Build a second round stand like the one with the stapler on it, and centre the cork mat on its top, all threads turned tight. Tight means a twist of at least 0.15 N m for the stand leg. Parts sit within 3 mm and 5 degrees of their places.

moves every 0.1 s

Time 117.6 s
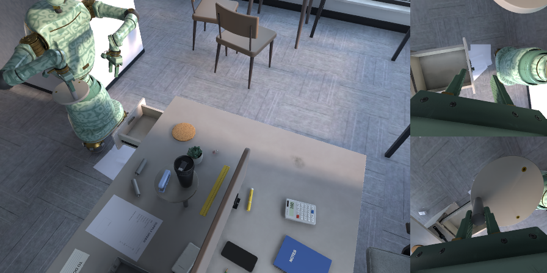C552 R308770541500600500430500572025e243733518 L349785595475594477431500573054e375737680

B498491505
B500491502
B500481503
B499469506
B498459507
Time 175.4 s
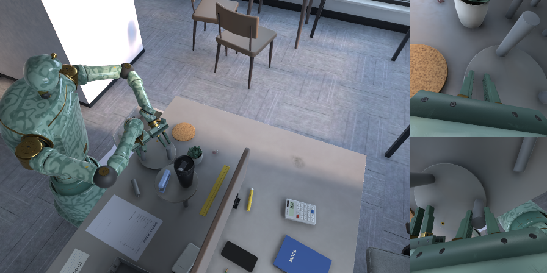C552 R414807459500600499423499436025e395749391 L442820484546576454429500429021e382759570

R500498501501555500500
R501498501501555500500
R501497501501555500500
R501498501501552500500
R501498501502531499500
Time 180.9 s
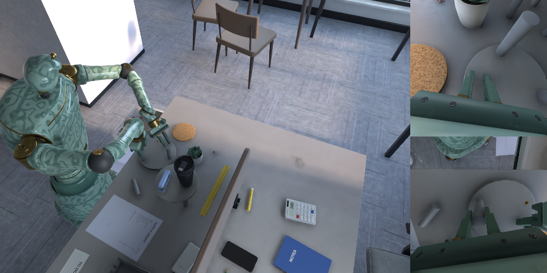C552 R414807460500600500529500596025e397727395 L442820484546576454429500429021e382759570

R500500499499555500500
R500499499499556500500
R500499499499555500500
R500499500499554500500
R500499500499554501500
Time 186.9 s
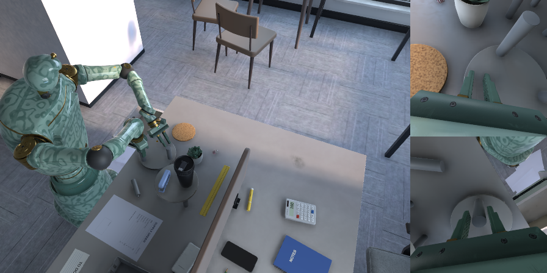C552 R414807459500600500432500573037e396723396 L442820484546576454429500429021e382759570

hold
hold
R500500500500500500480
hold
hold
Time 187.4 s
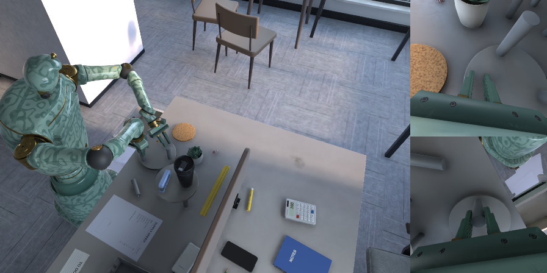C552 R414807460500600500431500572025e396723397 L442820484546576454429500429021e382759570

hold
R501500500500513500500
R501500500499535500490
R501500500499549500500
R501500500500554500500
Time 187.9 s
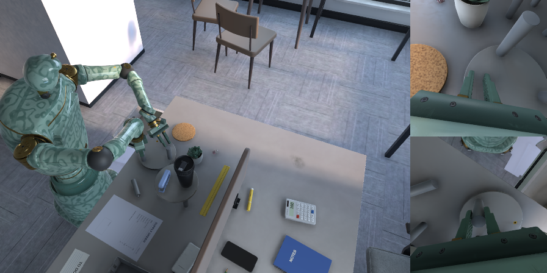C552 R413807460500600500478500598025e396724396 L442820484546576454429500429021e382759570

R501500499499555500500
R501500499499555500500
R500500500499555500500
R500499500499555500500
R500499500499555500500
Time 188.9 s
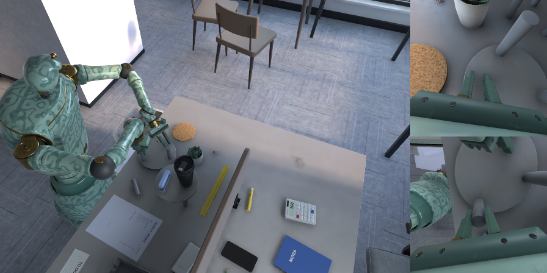C552 R414807460501600500598499482025e397734392 L442820484546576454429500429021e382759570

R499499500499554501500
R499498500499554501500
R499498500500554501500
R499498500500555501500
R499498500500555501500
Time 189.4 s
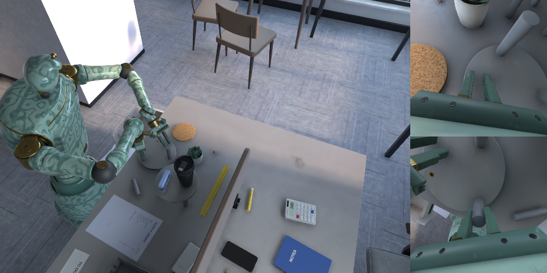C552 R414807459501600500525500403025e396740391 L442820484546576454429500429021e382759570

R499498500500554501500
R499498500500554501500
R499498501501554501500
R500498501501555501500
R500497501501555501500
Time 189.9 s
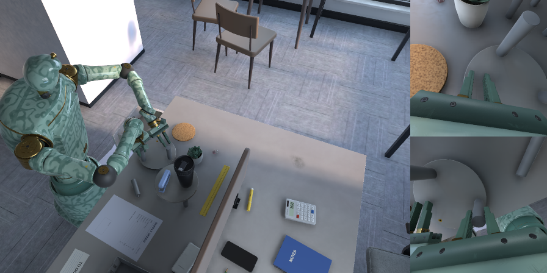C552 R414808459501600499430500429025e395747391 L442820484546576454429500429021e382759570

R500498501501554501500
R500498501501554500500
R501498501501554500500
R501498501501554500500
R501498501501542500500
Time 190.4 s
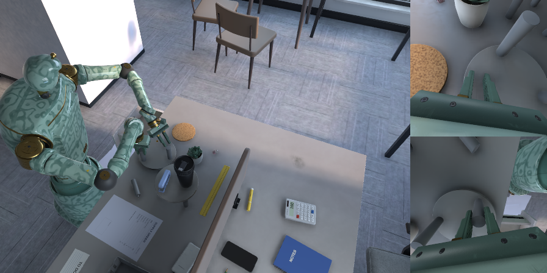C552 R413808459500600499402500522025e394755391 L442820484546576454429500429021e382759570

R501498501502521500500
hold
hold
R501498501501499499512
hold
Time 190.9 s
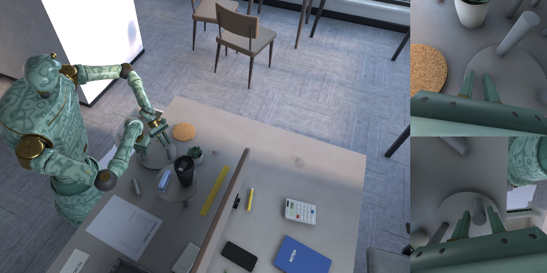C552 R414807459500600499405501532037e394757391 L442820484546576454429500429021e382759570

hold
hold
R500501500500496501500
R500501500500477500500
R500500500500456500500
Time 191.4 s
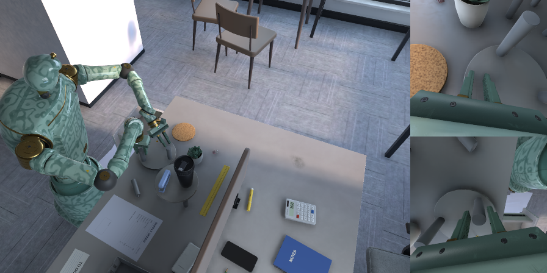C552 R413807459500600500400500508037e394756391 L442820484546576454429500429021e382759570

R500500500500447500500
R500500500501446500500
R500500500501447500500
R501500500500445500500
R501500500500446500500
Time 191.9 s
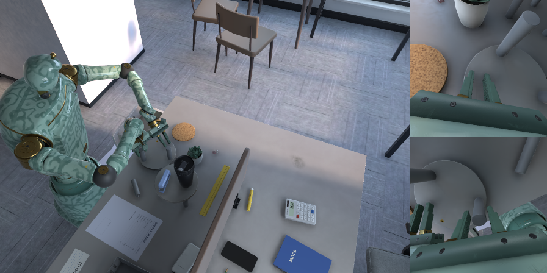C552 R414807460500600500442500419037e395747391 L442820484546576454429500429021e382759570

R500500500500446500500
R500500499500446500500
R500500500501446500500
R500500500501446500500
R500500500500445500500
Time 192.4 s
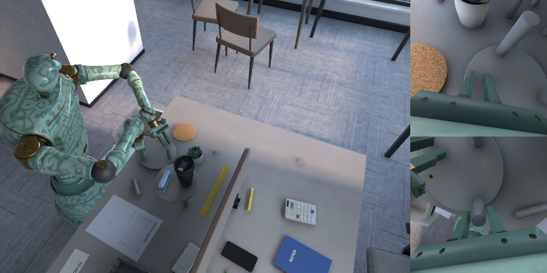C552 R414807459500600500540500408037e396740391 L442820484546576454429500429021e382759570

R500500500500446500500
R500500500501447500500
R500500499501446500500
R500500499500446500500
R501500500500446500500
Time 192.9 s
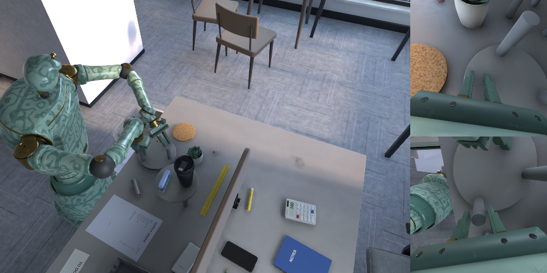C552 R413807460500600500599500486037e397733393 L442820484546576454429500429021e382759570

R501500500500446500500
R500500500500446500500
R500500500500449501500
R500500500501468501500
hold
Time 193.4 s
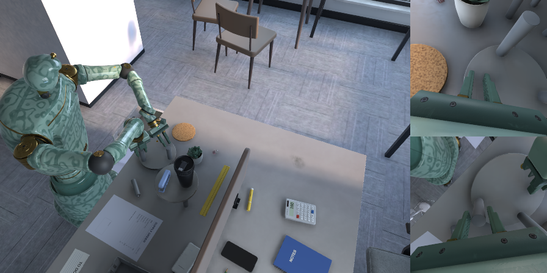C552 R414807460500600500579500561037e397729394 L442820484546576454429500429021e382759570

R500500500500499500500
R501500500500500500480
hold
hold
hold
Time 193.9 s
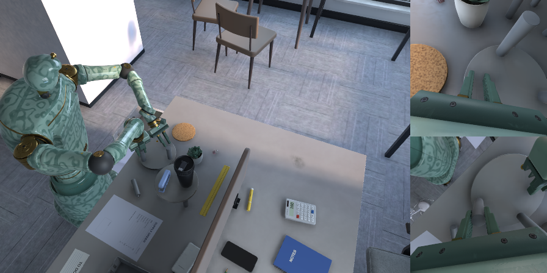C552 R414807460500600500579500561025e397729394 L442820484546576454429500429021e382759570

R500500500500504500500
R500500500500524500500e500506497
R500500500499544500500
R500499500499552500500
R500499500499554500500
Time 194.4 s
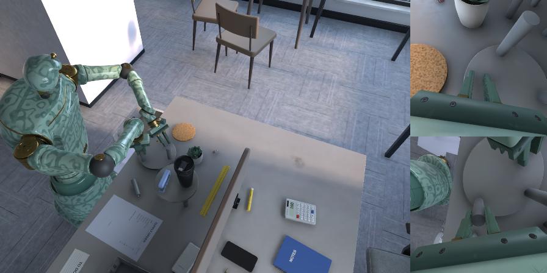C552 R414807459500600500600500501025e397732393 L442820484546576454429500429021e382759570

R500499500499555500500
R500499500499555500500
R500499500500556501500
R501499500500555501500
R501499501500555501500
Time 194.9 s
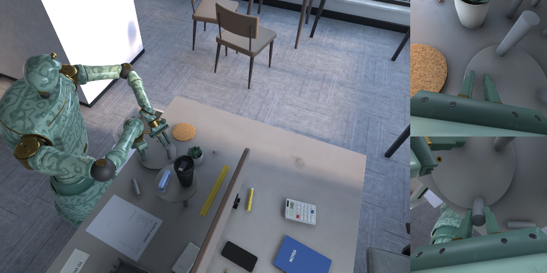C552 R414807459501600500552500414025e396737392 L442820484546576454429500429021e382759570

R501499501500555501500
R500499501500555501500e499516498
R500498501500555501500
R501498501500556501500
R501498500500552500500
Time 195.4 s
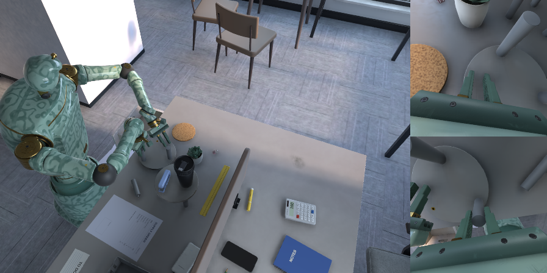C552 R414807460500600500455500411025e396745391 L442820484546576454429500429021e382759571

R500499499500534500500
hold
hold
hold
R500499500500502500521 L498499501
R500497500 L496491503
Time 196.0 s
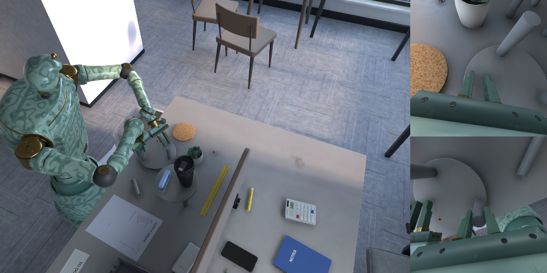C552 R414807460500600500438500422034e396747391 L441820484546576454429500429021e382759571

R500491500 L492475507499499501500
R499484499 L486463510497498503505
R498479493498502499500 L482457510493494508500e491476521
R496479485496505499503 L478455508489490513508
R494491473494511497500 L476451505484487519500
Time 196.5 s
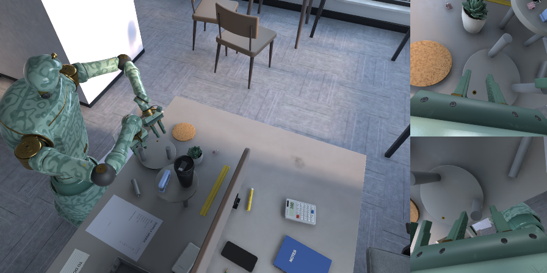C552 R413799456501600497434499424049e396741388 L434801489542576451437485424034e377749580

R492505462491515495500 L475451503481484524507
R490516454489517494500 L475451502481483526500
R489521450489519492504 L475451501482483527507
R489522452489519492500 L476453501483485526500
R491520456490517492500 L478457501485487525500
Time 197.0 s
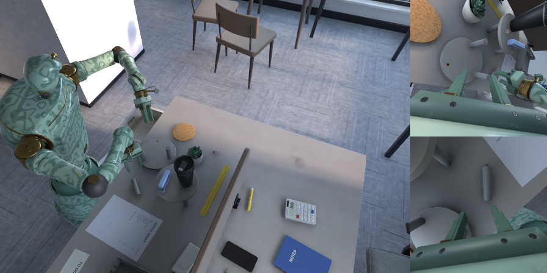C552 R409805435509598480415497447053e391742375 L421778491526573437474442423048e370744589

R493515467493513493500 L483467501489490520500e494491506
R495509479495508496500 L489478500493494513500
R497504490497504498500 L494489500497497506500
R499501497 L498497500499499502503
hold
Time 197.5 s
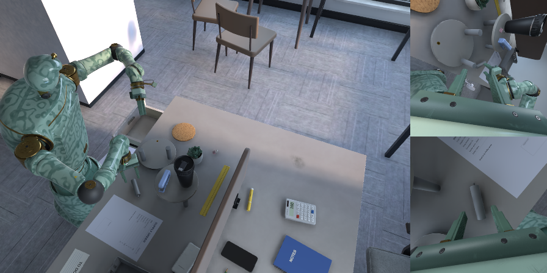C552 R406811422513594468407500463053e388743371 L415766491516569430501429430051e368741591

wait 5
R500500500 L500500500
hold
R500500500
L500499500
hold
R500501500
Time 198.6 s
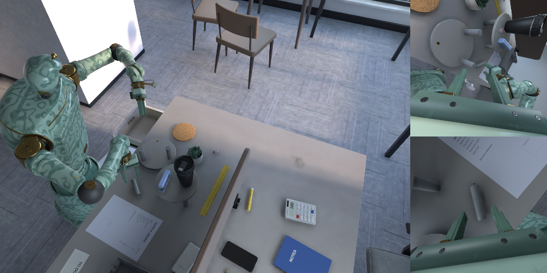C552 R406811422513594468407500463053e388743371 L415766491516569429501428430051e368741591

R501505497
R503511493500499500500
R505520489
R506526487e496507495
R505525489e497506497
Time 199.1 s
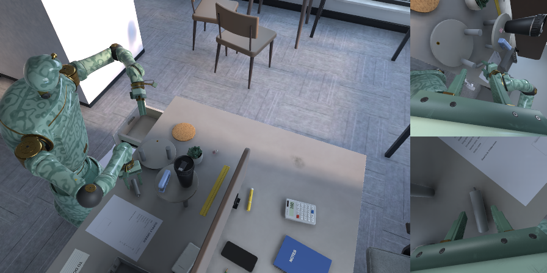C552 R409821417513594468408500462053e386746369 L415766491516569429501428430051e368741591

R504519493e497508497
R501512496e498507498
R500506498
R500502499
hold
hold
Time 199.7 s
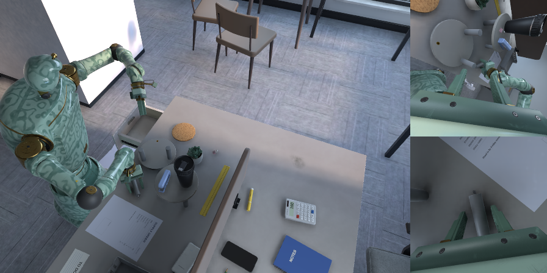C552 R409826415513594468408500462053e386749368 L415766491516569429501428430051e368741591

R500500500500500500460
R500500500500500500460
R499499500500499500460
R499499500500499500475
hold
